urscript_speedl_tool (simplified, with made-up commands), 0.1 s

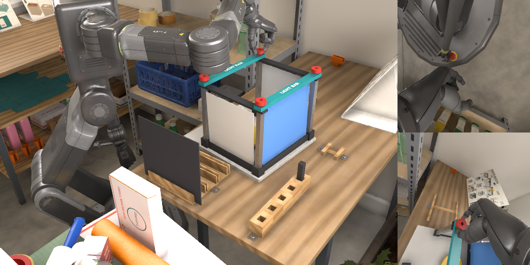R 180 560 1316, 0 100 0, 87 0 49, 12, tips 15 26 124, 16 64 125, 6 43 66, -10 40 59, -21 40 53. L -419 1241 1624, -10 68 73, -30 -72 63, 27, tips 15 -17 124, 15 -76 126, 7 -44 74, -10 -40 66, -21 -39 59. Base. Camera 1629, -3 56 83, 100 5 0

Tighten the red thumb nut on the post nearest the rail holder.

right: speedl(in_tool([0.000, 0.000, 0.000, 0.00, 0.00, 0.00]), a=5)
right: rq_move(217)
right: set_thumb([-0.010, -0.106, 0.021])
right: set_index([-0.009, 0.079, 0.019])
right: set_middle([0.000, 0.000, 0.019])
right: set_ring([0.000, -0.008, 0.019])
right: set_little([-0.001, -0.002, 0.018])
left: speedl(in_tool([0.000, 0.000, 0.000, 0.00, 0.00, 0.00]), a=5)
left: rq_move(183)
left: set_thumb([0.000, 0.000, 0.000])
left: set_index([0.000, 0.000, 0.000])
left: set_middle([0.000, 0.000, 0.000])
left: set_ring([0.000, 0.000, 0.000])
left: set_little([0.000, 0.000, 0.000])
set_base([0.000, 0.000, 0.00])
